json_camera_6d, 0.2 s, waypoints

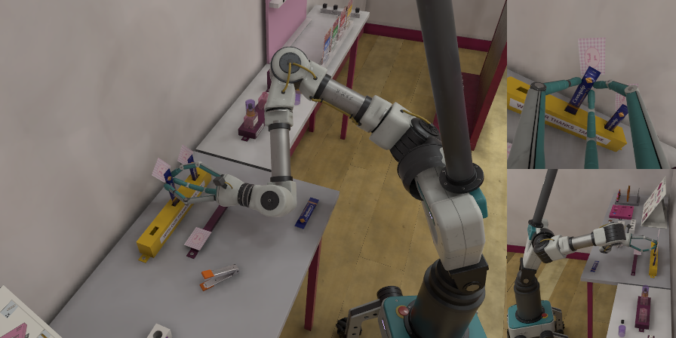R -213 28 1198, -91 -18 37, 40 -62 68, 22, tips 0 -30 201, 10 5 200, -9 5 200. Base. Camera 947, -4 -74 -68
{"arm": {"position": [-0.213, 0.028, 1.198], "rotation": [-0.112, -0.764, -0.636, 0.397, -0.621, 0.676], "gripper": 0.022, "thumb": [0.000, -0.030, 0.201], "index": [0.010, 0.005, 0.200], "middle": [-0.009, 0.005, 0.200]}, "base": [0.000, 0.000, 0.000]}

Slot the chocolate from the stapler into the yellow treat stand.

{"arm": {"position": [-0.213, 0.034, 1.202], "rotation": [-0.112, -0.764, -0.636, 0.395, -0.621, 0.677], "gripper": 0.007, "thumb": [0.000, -0.025, 0.200], "index": [0.009, 0.001, 0.199], "middle": [-0.008, 0.001, 0.199]}, "base": [0.000, 0.000, 0.000]}
